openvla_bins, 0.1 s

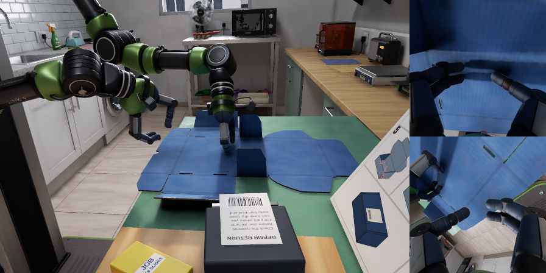R -103 -9 736, 41 73 55, -71 63 -31, 26, tips 0 -22 129, 12 21 130, -12 21 130. L 65 31 821, 13 91 40, -13 41 -90, 43, tips 0 30 129, 12 -30 131, -12 -30 131. Base. Camera 351, -5 -92 -38

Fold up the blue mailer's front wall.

117 136 133 128 129 130 51 128 128 128 128 128 128 128 128 128 128 128 128 128 128 128 88 128 128 128 128 128 128 128 128 128 128 128 128
